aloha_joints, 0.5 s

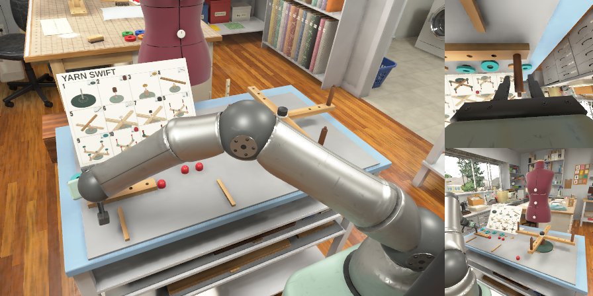R joints -54 55 1 73 -73 37 103, 582 542 84, 76 10 -64, -13 99 0, 38. Torso joints 507. Base. Camera -119 496 714, 70 -36 -62, -42 -91 5
[-0.940, 0.967, 0.018, 1.276, -1.281, 0.639, 1.803, 0.34, 0.507, 0.000, 0.000, 0.000]

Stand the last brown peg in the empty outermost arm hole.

[-0.941, 0.968, 0.016, 1.276, -1.281, 0.637, 1.804, 0.00, 0.507, 0.000, 0.000, 0.000]
